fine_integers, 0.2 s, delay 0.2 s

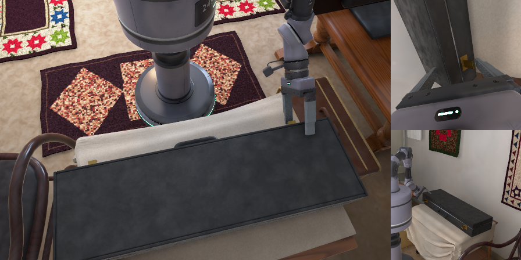R 572 -177 696, 49 -54 -68, -46 51 -73, 110. Camera 478 -660 1412, -21 39 -90, 87 49 1
57204,-17704,69631,-9537,24693,-10726,11000

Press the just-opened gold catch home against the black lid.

57527,-18025,70530,-9533,24689,-10722,7000
